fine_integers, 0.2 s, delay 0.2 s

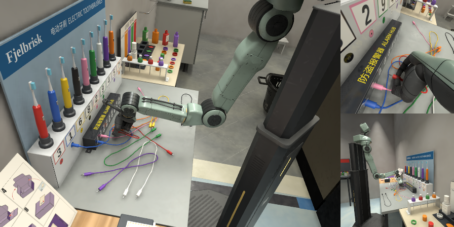R 466 356 23, 8 40 -91, 56 -77 -29, 1, tips 22 40 128, 25 67 131, 8 54 76, -13 52 67. Base. Camera -314 815 844, 55 -58 -60, -66 -75 11
46550,35573,2349,-26376,-7951,-2772,140,2165,4038,12812,2455,6737,13055,833,5439,7562,-1331,5153,6711,0,0,0

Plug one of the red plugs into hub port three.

48146,37097,1948,-26019,-8284,-3254,0,2333,4522,12608,2561,6311,12823,835,5411,7586,-1329,5157,6703,-9,2,0
